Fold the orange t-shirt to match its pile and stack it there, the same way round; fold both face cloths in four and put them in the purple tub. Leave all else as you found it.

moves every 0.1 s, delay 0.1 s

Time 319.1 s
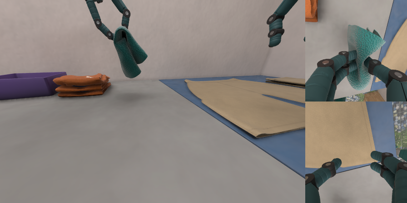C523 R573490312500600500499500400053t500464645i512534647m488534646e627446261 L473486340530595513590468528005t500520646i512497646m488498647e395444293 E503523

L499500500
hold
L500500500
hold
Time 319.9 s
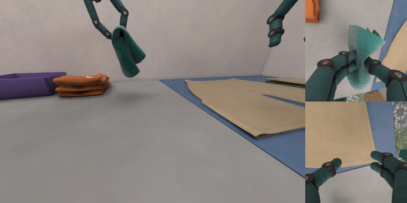C523 R573490312500600500499500400053t500464645i512534647m488534646e627446261 L472485340530595513590468528005t500520646i512497646m488498647e394444293 E503523

hold
hold
hold
hold
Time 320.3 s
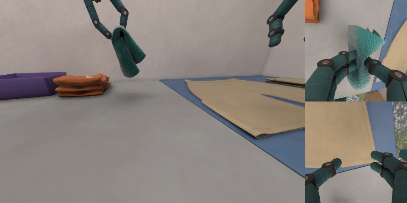C523 R573490312500600500499500400053t500464645i512534647m488534646e627446261 L472485340530595513590468528005t500520646i512497646m488498647e394444293 E503523

hold
hold
hold
hold
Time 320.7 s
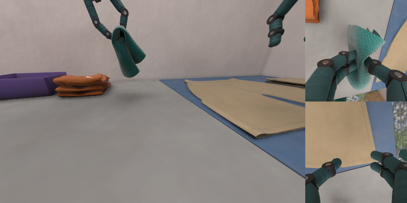C523 R573490312500600500499500400053t500464645i512534647m488534646e627446261 L472485340530595513590468528005t500520646i512497646m488498647e394444293 E503523

E514496
E542488
E573478
E593472
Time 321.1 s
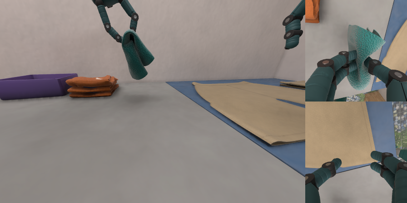C521 R581490304500600500489500401053t500464645i512534647m488534646e629446248 L483486342531595510593468519005t500520646i512497646m488498647e401445302 E509521

E593472
E571479
hold
hold
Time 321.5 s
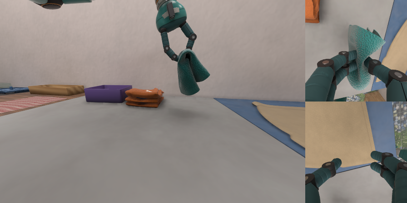C515 R602493270500600500454500411053t500464645i512534647m488534646e628449200 L525488341532595498593468485005t500520646i512497646m488498647e434447333 E530515

hold
hold
hold
hold
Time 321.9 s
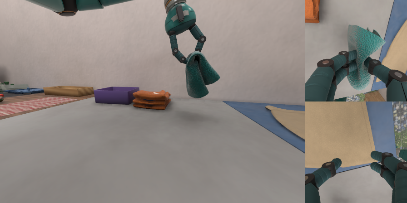C514 R604493266500600500451500413053t500464645i512534647m488534646e627449196 L529489340532595497593468481005t500520646i512497646m488498647e438447335 E532514

hold
L495497504
L489495507
L485493509
L483492511
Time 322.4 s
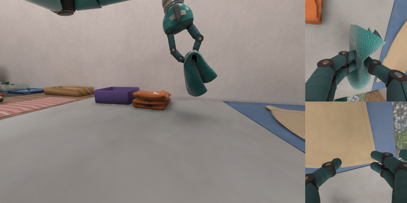C514 R604493266500600500451500413053t500464645i512534647m488534646e627449196 L527487341532595497593468481005t500520646i512497646m488498647e436447335 E532514

L482491513501500500500
L480491514
L478491515501500499500e483495494
L476491517
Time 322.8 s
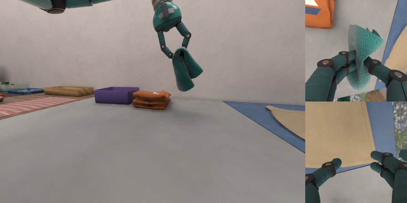C514 R604493266500600500451500413053t500464645i512534647m488534646e627449196 L519484347532595498593468481005t500520646i512497646m488498647e430447333 E532514

L474491519
L473493520501500500500
L473496522
L472498523501501499500
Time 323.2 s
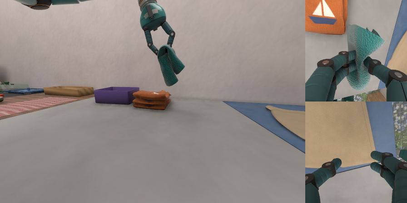C514 R604493266500600500451500413053t500464645i512534647m488534646e627449196 L508480355533594499592467481005t500520646i512497646m488498647e422446330 E532514

L471499523502501498500
L470500524
L469500526501500498500
L470500527501500498500
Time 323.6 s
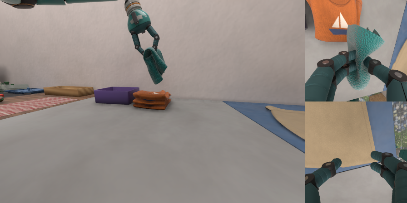C514 R604493266500600500451500413053t500464645i512534647m488534646e627449196 L495479365535594501592466479005t500520646i512497646m488498647e414447328 E532514

L470500527502500498500
L470501527502500498500e492498495
L470500527501500498500
L471500526501500498500
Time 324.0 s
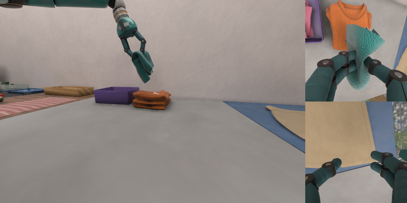C514 R604493266500600500451500413053t500464645i512534647m488534646e627449196 L481480377538592502590463479005t500520646i512497646m488498646e410447325 E532514

L472501525501500498500
L473501525502500498500
L474503523502501498500
L475505522501501498500
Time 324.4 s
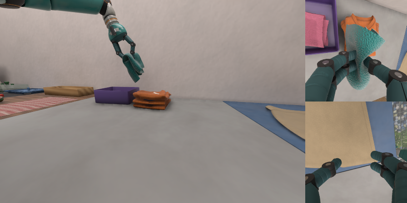C514 R604493266500600500451500413053t500464645i512534647m488534646e627449196 L469480389541591504589460478005t500520646i512497646m488498646e410448325 E532514

L477507521501500498500
L479508519
L480508517501500499500
L481508517
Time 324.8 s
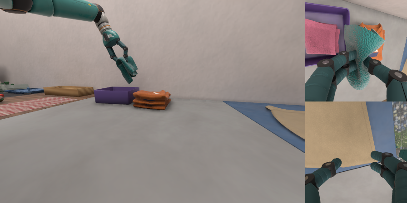C514 R604493266500600500451500413053t500464645i512534647m488534646e627449196 L458482398544590504588458477005t500520646i512497646m488498646e412450327 E532514

L483508515501500499500
L485507513501500499500
L487506511501500499500
L490505509
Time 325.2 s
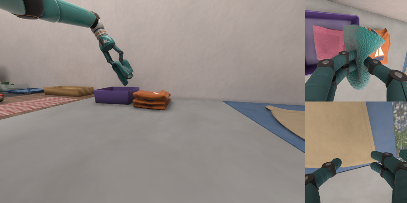C514 R604493266500600500451500413053t500464645i512534647m488534646e627449196 L450486405545589505587457476005t500520646i512497646m488498646e417452330 E532514

L494503505
L498500502
hold
hold
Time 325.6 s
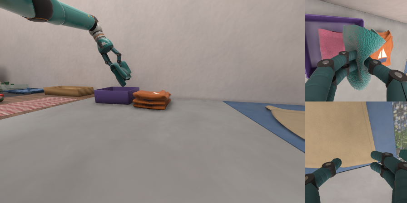C514 R604493266500600500451500413053t500464645i512534647m488534646e627449196 L447487407546589506587457476005t500520646i512497646m488498646e421453332 E532514

hold
L500500500500500499500
hold
L500500500
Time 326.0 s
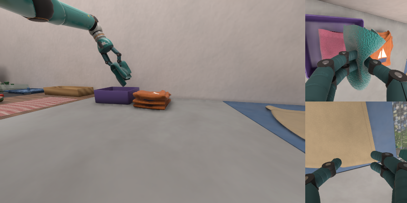C514 R604493266500600500451500413053t500464645i512534647m488534646e627449196 L448487407546589506587456476005t500520646i512497646m488498646e421453332 E532514

hold
hold
hold
hold
